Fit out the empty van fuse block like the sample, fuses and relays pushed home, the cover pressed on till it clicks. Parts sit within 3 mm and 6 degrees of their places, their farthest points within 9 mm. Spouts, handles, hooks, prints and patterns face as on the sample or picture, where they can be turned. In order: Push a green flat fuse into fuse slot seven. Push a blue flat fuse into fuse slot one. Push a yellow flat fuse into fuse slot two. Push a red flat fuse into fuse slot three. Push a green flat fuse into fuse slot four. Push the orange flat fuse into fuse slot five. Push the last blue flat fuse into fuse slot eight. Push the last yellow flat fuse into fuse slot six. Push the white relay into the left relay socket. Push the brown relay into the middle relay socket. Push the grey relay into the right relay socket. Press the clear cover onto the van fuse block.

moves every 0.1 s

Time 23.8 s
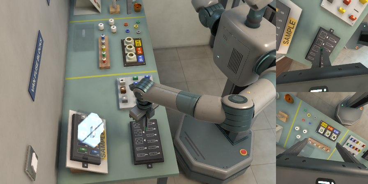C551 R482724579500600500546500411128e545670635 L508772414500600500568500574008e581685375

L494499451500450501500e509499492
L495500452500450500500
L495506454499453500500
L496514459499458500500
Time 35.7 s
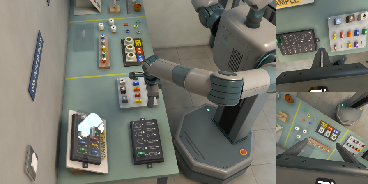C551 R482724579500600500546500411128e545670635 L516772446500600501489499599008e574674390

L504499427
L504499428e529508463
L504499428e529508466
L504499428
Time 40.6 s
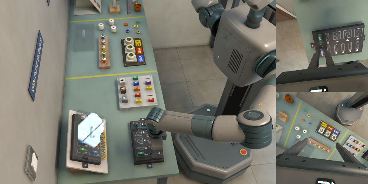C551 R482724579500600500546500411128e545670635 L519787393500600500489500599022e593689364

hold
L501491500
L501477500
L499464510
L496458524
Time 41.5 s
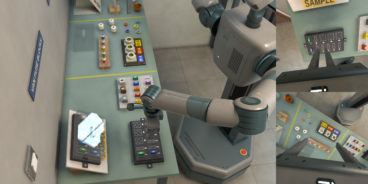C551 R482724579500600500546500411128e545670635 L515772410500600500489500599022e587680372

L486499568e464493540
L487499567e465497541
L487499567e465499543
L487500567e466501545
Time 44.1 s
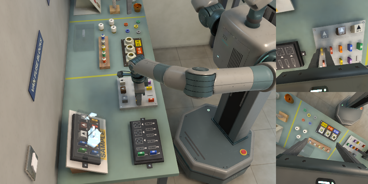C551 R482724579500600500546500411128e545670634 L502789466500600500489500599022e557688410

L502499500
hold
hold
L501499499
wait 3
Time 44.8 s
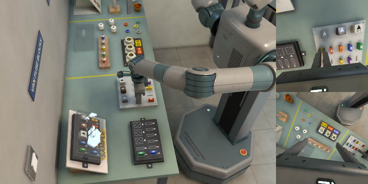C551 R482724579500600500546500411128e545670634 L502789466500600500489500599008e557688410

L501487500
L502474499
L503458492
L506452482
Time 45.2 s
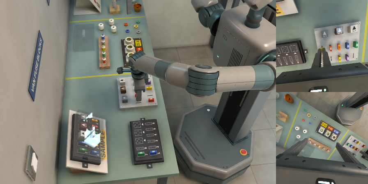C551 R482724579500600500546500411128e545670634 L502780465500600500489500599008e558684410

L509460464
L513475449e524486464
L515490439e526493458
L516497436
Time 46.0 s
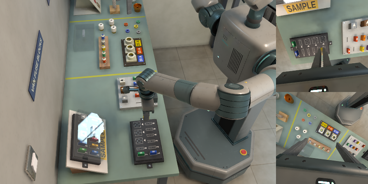C551 R482724579500600500546500411128e545670635 L511772427500600500489500599008e577678383

L517499435
L516501437e530506468
L514509444e525509473
L511517455e517512480
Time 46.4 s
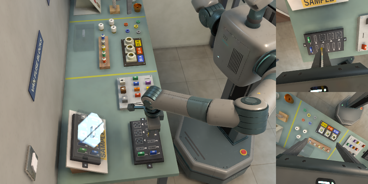C551 R482723579500600500546500411128e545670635 L516774406500600500489500599008e589680371

L508522472
L504521486
L502515496
L501510500
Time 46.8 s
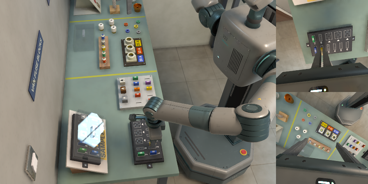C551 R482724579500600500546500411128e545670635 L517781401501600500489500599008e591685367

hold
hold
hold
L502503499
L502506499
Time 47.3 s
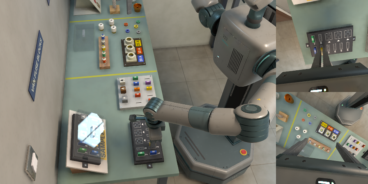C551 R482724579500600500546500411128e545670635 L518782401500600500489500599008e590685367

L502510499
L501511499
hold
hold
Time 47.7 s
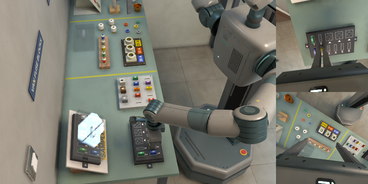C551 R482724579500600500546500411128e545670635 L517785401500600500489500599008e590687367

L502503499
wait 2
L502508499
L502513499
L502517499
L502519499
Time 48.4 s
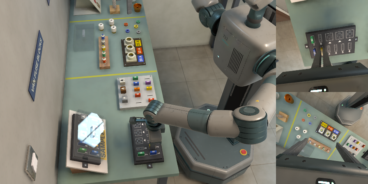C551 R482723579500600500546500411128e545670634 L517786401500600500489500599008e589688367

L502520499
hold
L502508499
L502500499
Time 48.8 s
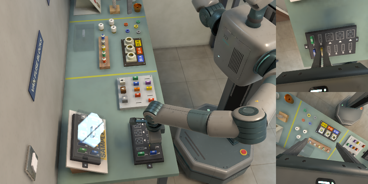C551 R482724580500600500546500411128e545670634 L517787401500600500489500599008e589689367

L502498499
hold
hold
L502497499
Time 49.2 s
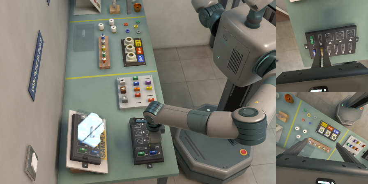C551 R482724579500600500546500411128e545670634 L517787401500600500489500599008e590689366

hold
L502497499500500500514
hold
L502498500
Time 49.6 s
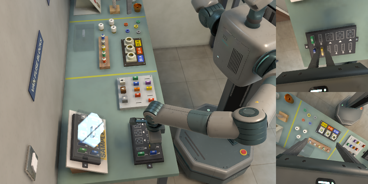C551 R482723579500600500546500411128e545670635 L518786400500600500489500599022e590688366

hold
L501498500
L501486500
L501472503e502484505
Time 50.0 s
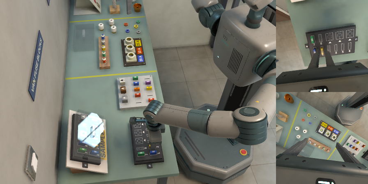C551 R482724579500600500546500411128e545670635 L517784401500600500489500599022e590688366

L502461518
L502460536
L502472554
L502485564
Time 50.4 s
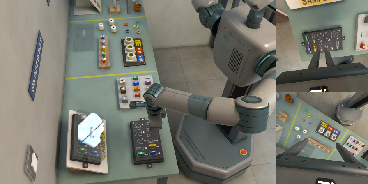C551 R482723579500600500546500411128e545670635 L518772413500600500489500599022e589679371

L503496570
L503499571e469490537
L503500572e468490541
L503499572e469491544
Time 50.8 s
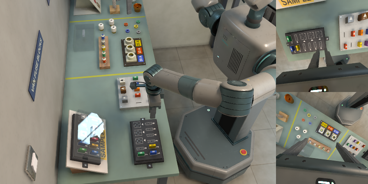C551 R482724579500600500546500411128e545670634 L518772438500600499489501599022e579675383

L503499572e469494546
L502501570
L502509564
L502518554
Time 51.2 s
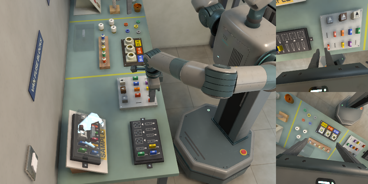C551 R482724579500600500546500411128e545670634 L518774461500600499489501599022e569673399

L502525535
L502525517
L502519504
L502512499
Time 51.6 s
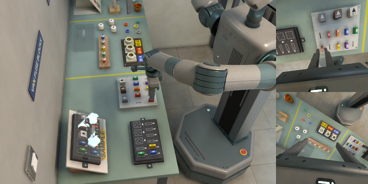C551 R482724579500600500546500411128e545670634 L518782468500600500489500599022e563677405

L501505499
hold
hold
hold
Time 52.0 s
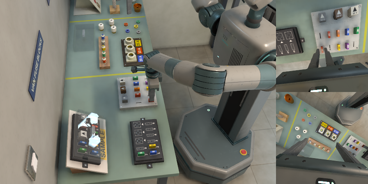C551 R482724579500600500546500411128e545670634 L518783468500600500489500599022e563678405

hold
L502507500
L502514501
L502518501
L502516501
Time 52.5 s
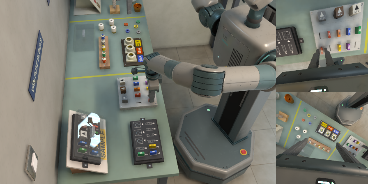C551 R482724579500600500546500411128e545670634 L518787468500600500489500599022e561680406

L502510500
hold
hold
L501499499500500500478
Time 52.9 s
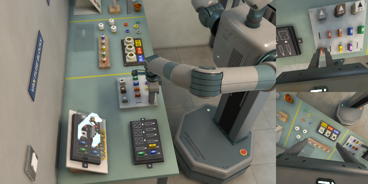C551 R482724579500600500546500411128e545670634 L518789468500600500489500599022e561682406

hold
hold
hold
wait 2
L501486500
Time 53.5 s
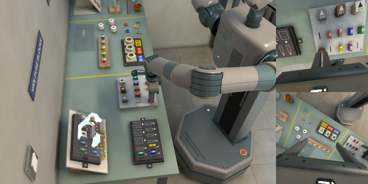C551 R482724579500600500546500411128e545670634 L518789468500600500489500599008e561682406

L501473498
L501457490e514477492
L502452479e520475484
L501461461e524482472
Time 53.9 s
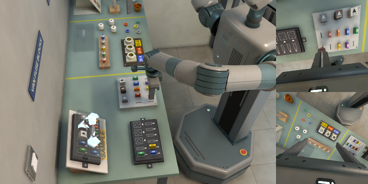C551 R482724579500600500546500411128e545670634 L518778466500600500489500599008e565675403

L500476445e525494462
L499491434e525503457
L499498431
L499500432
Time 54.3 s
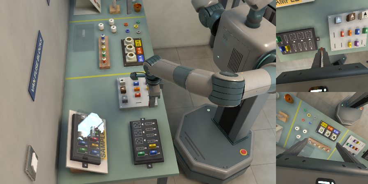C551 R482723579500600500546500411128e545670634 L518772446500600500489500599008e574674389

L500499432
L500499432
L500500433
L499508439e520513474
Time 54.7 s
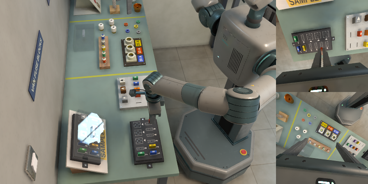C551 R482724579500600500546500411128e545670635 L517772422500600500489500599008e584678376

L499517449
L500522467
L501521484
L501516496
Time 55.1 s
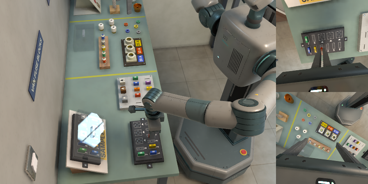C551 R482724579500600500546500411128e545670635 L517779409501600500489500599008e588683370

L501511500
hold
hold
hold
L501503499
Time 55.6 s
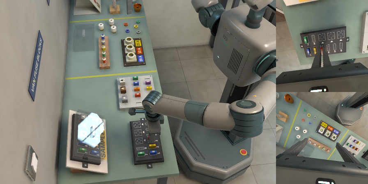C551 R482724579500600500546500411128e545670635 L517782409500600500489500599008e587684370

L501506499
L501510499
L501510499
L502508500
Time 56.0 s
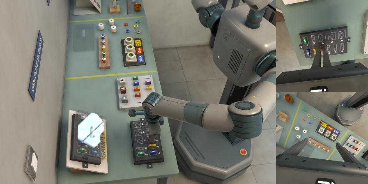C551 R482724579500600500546500411128e545670635 L517784409500600500489500599008e586686370

hold
hold
hold
L502508499
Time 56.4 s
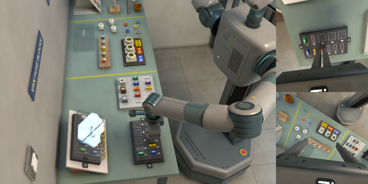C551 R482724579500600500546500411128e545670634 L517785409500600500489500599008e586686370

L502513499
L502517499
L502519499
L502521499
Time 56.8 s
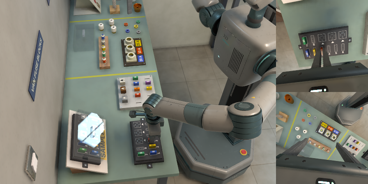C551 R482723580500600500546500411128e545670634 L517787409499600500489500599008e586687370

hold
L502508499
L502500499
L502498499
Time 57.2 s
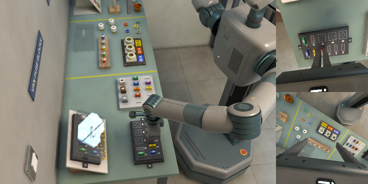C551 R482724579500600500546500411128e545670634 L517787409500600500489500599008e586688370

hold
hold
hold
hold
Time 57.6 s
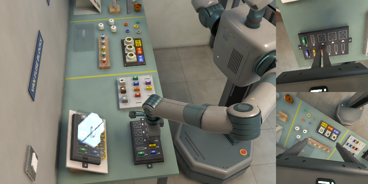C551 R482724579500600500546500411128e545670634 L517787409500600500489500599008e586688370

L501498499500500500514
hold
hold
L502499500
L502497500
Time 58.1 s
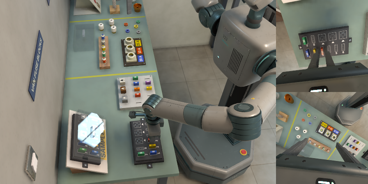C551 R482723579500600500546500411128e545670635 L517787408500600500489500599022e586687370

L502486500e500492503
L501473503e502485505
L498462516e498478512
L495460532
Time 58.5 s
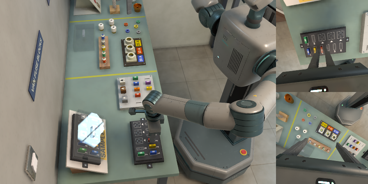C551 R482724579500600500546500411128e545671635 L517780410500600500489500599022e587683371

L492470549
L490484559
L488495566
L488499567
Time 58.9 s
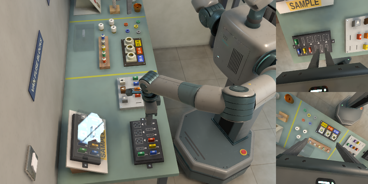C551 R482724579500600500546500411128e545670634 L513772428500600499489501599022e579678382

L488500568e466498546
L489500568e467499548
L488499568e468500551
L488499568e470502552
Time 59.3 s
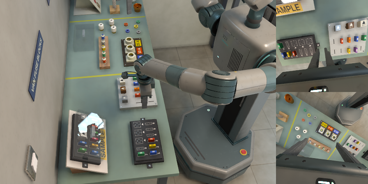C551 R482723579500600500546500411128e545670634 L508772452500600499489501599022e567677398

L489500568
L489500568
L489499568
L488499568
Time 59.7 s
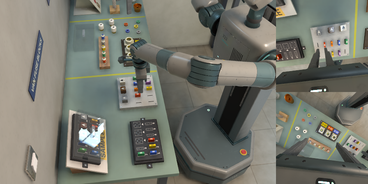C551 R482724579500600500546500411128e545670634 L503772475500600499489501599022e558678416

L488499567
L488501566
L490510559
L493520549
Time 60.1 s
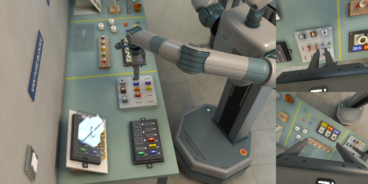C551 R482724579500600500546500411128e545670634 L499773498501600500489501599022e552682436

L496525530
L499524513
L500517502
L501511499
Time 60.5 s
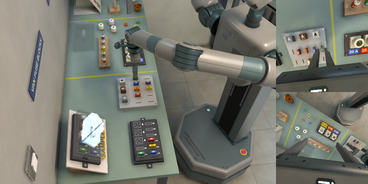C551 R482724579500600500546500411128e545670634 L497781506500600500489500599022e550688443

hold
hold
hold
hold
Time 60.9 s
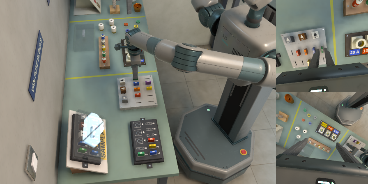C551 R482724579500600500546500411128e545670634 L497783506500600500489500599022e549689443

hold
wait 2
L503507500
L503514500
L503518500
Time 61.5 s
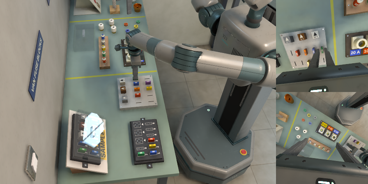C551 R482724579500600500546500411128e545670634 L498785506500600500489500599022e549690443

L502515500
L502510499
L502504499
hold
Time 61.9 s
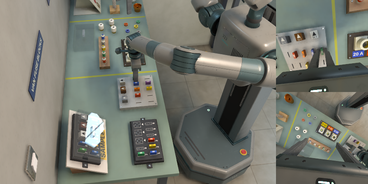C551 R482724579500600500546500411128e545670634 L498789506500600500489500599022e548693444

L501498500500500500478
hold
L501499500
hold
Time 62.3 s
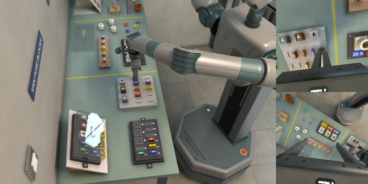C551 R482724579500600500546500411128e545670634 L498789506500600500489500599008e548693444

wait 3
L501487499
L502474498
L503457491
L506452481e510470484
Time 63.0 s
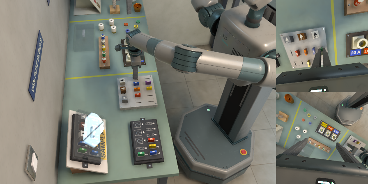C551 R482724579500600500546500411128e545670634 L498783505500600500489500599008e550689442

L509460464
L512476448
L513490438
L513496435
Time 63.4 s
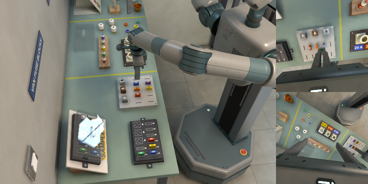C551 R482724579500600500546500411128e545670634 L501772491500600500489500599008e554679428

L514499435
L515499435
L515499435
L514499435e523497452
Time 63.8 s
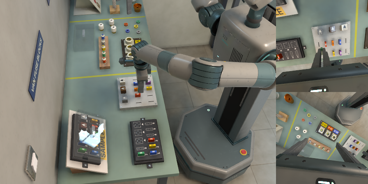C551 R482724579500600500546500411128e545670635 L505772468500600500489500599008e561677409

L514499434e525498453
L514499434e526499455
L514499435
L515499435
